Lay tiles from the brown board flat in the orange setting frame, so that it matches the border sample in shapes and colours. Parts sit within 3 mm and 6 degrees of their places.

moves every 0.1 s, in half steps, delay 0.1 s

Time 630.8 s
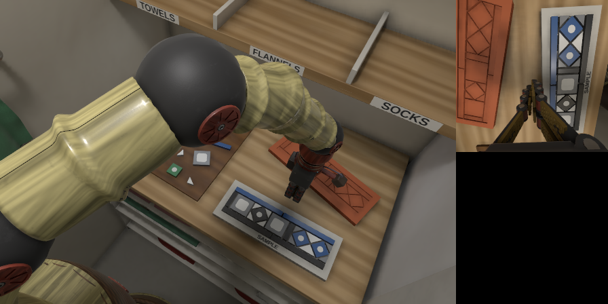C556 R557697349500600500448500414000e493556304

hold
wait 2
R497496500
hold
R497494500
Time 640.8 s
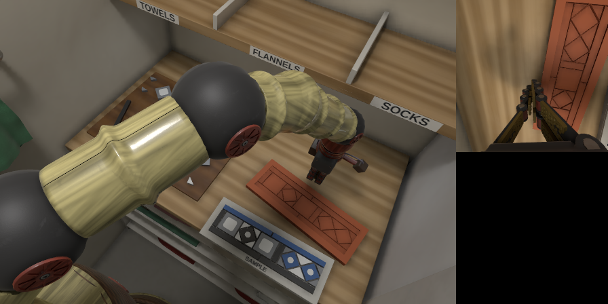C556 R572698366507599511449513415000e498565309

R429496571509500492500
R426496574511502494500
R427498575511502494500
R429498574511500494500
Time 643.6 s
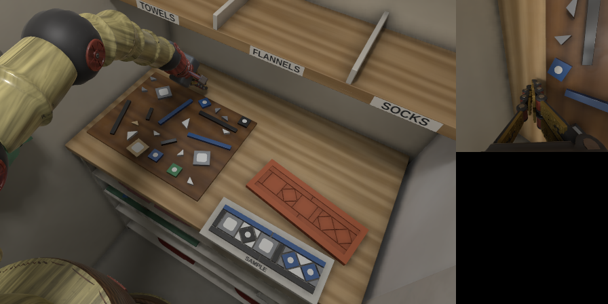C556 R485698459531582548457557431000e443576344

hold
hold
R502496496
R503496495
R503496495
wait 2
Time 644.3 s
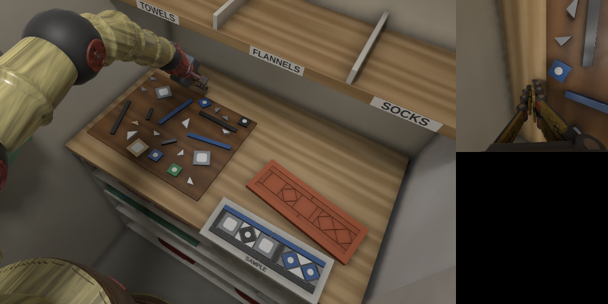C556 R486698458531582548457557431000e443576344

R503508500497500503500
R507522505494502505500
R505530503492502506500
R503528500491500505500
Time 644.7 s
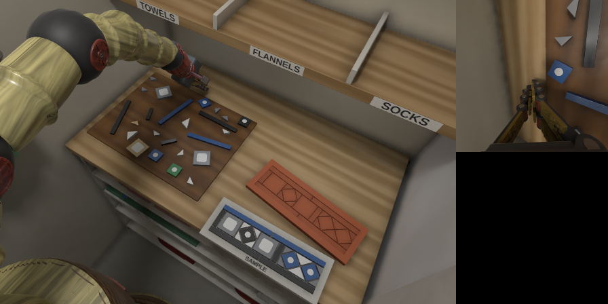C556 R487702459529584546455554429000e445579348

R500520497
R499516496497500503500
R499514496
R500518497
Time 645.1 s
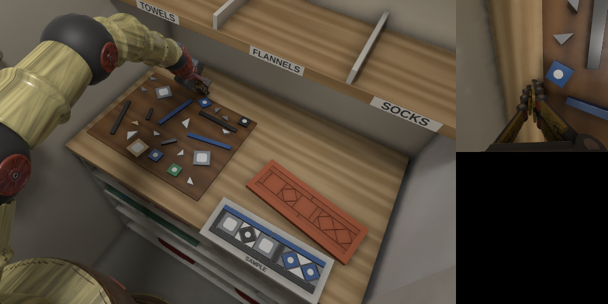C556 R487706460527586542454550427000e446581350

hold
hold
R499506496
R499498496
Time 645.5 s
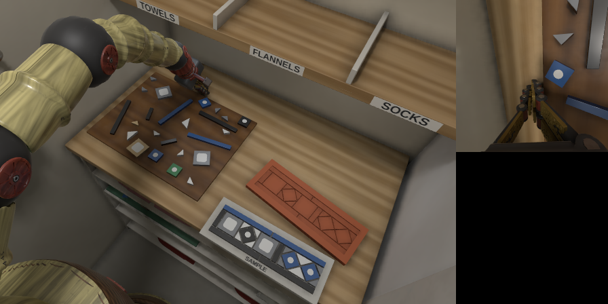C556 R487706460527586542454550427000e446581350

R497496490498500501500
R492496484
R489496480498500501500
R491496479497500503500
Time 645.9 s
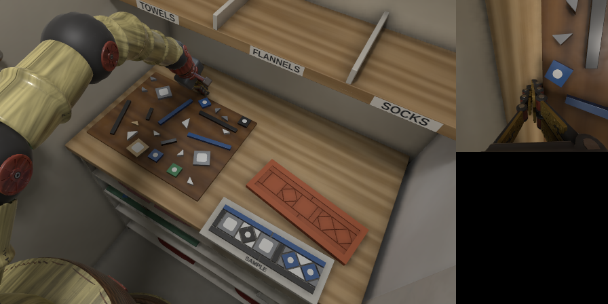C556 R486706459527587541454549426000e445579349

R489496478495500504500
R486496470494500505500
R476500452489500509500
R470500434483500511500
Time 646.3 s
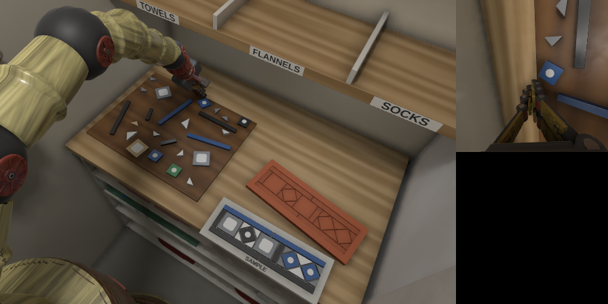C556 R484705454524589538452546425000e445575348

R465500425479500512500
R465500425477500513500
R466500427479500515500
R469500430479500515500
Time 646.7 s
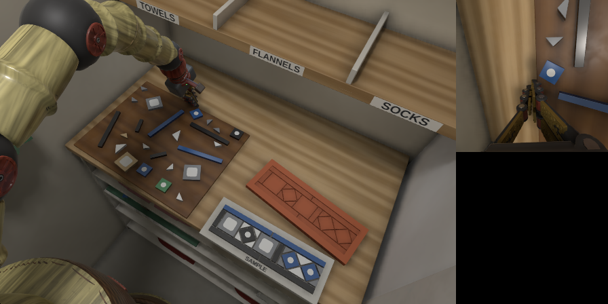C556 R476705440516595525449530419000e444568345

R473500439480500514500
R479500452483500511500
R487498469489500506500
R493498482494500502500
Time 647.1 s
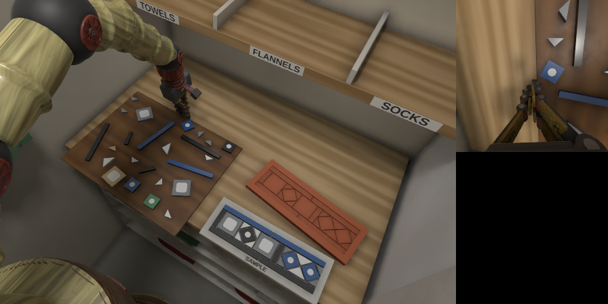C556 R471706429508599513447515416000e445566344

R499490493
R502478499500500500500
R503460500504500499500
R503448500506500498500
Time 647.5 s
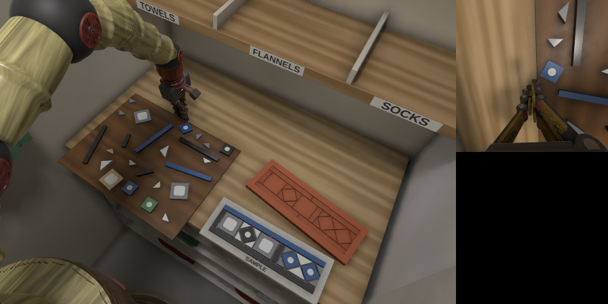C556 R471704428508599512447514416000e444563343

R502464499
R502486499
hold
hold
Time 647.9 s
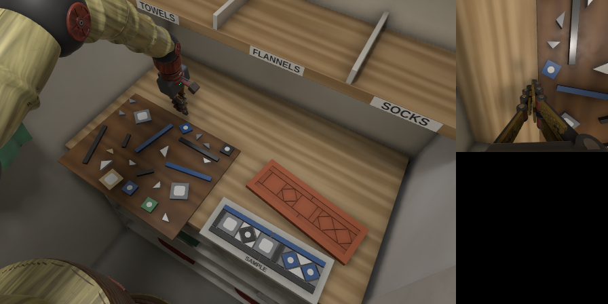C556 R471698428508599514447516416000e444560342

R500494497
hold
R500492497
hold
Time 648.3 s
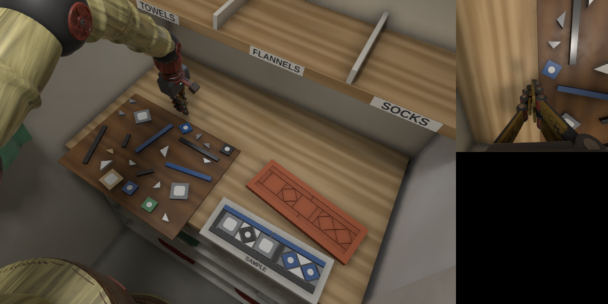C556 R471698428508599514447516416000e444560341

R500494497
hold
hold
hold
R500484497
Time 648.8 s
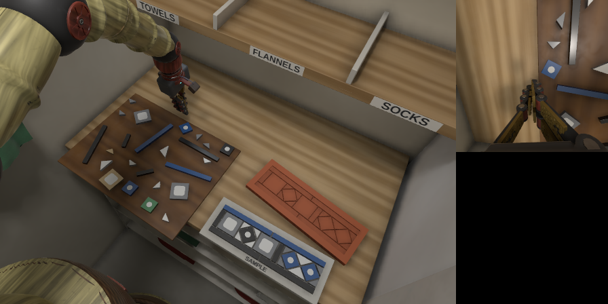C556 R471698428508599514447516416000e444560341

R497472497500502500500
R487460490501510502500
R471462477498522504526
R451470465498538507500
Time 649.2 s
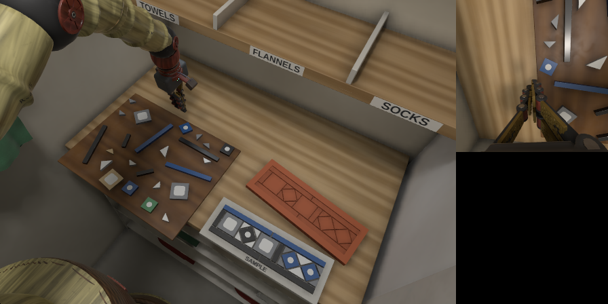C556 R468691426508599513441515421000e442554338

R432484452498550510500
R422494445496558511500
R419496445496562511500
R418498443495564509500
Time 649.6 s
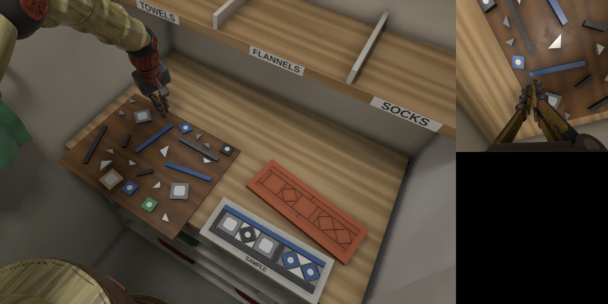C556 R452690416506599508413509451009e434548334

R418496443495564509500
R418496443493562511500
R423496447494558508500
R435496455494550505500
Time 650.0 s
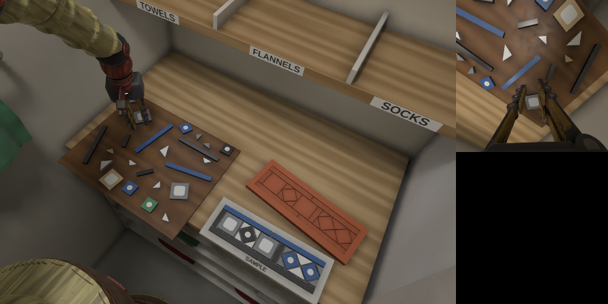C556 R435689405503600503400503494026e426543330

R447498463494540505500
R465498477497526505500
R483498486498514504500
R495496494498506501500
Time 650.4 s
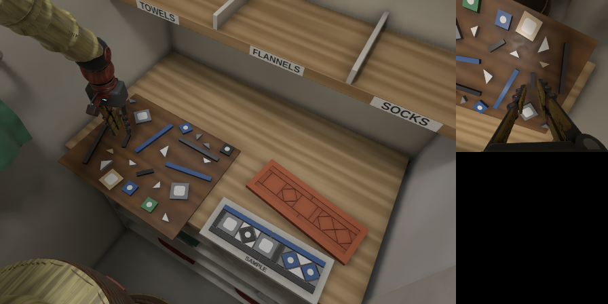C556 R426690399500600500401500515026e423541329

hold
hold
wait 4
R502498499
hold
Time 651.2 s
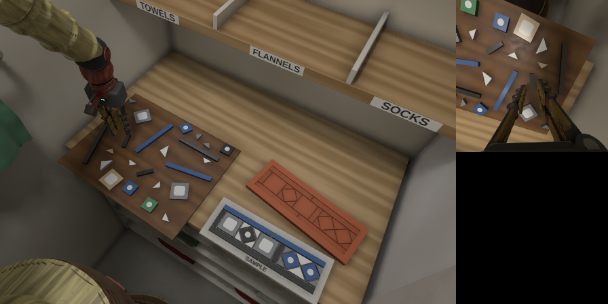C556 R426690399500600500401500516026e423542329

hold
hold
R502514499
R503532500
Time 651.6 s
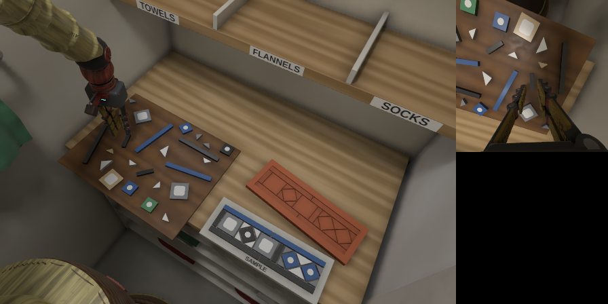C556 R426691400500600500401500516026e423543330

R503538500
R502530499
R500518497
R499512496
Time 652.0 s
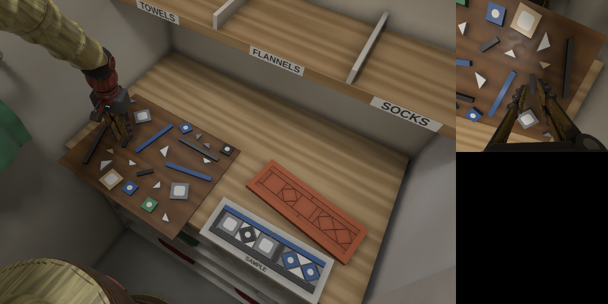C556 R427699400500600499401500516026e423547333

R500510497
R500514497
R502514499
R500514497
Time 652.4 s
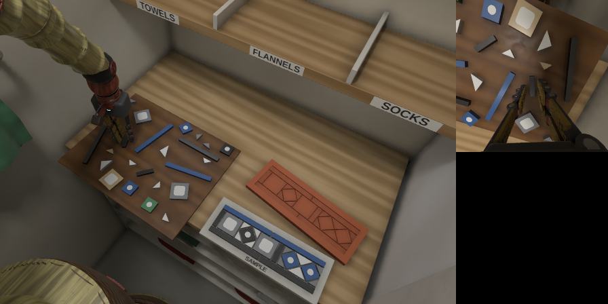C556 R427702400500600500401500516026e423550335

R502512496
R500508497
R500506497
R500510497
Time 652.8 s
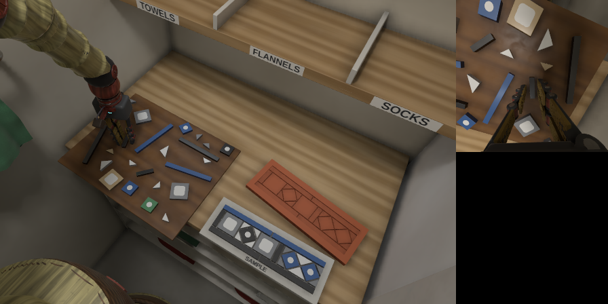C556 R427703400500600500401500516026e423551336

hold
hold
R500500497
R500492497
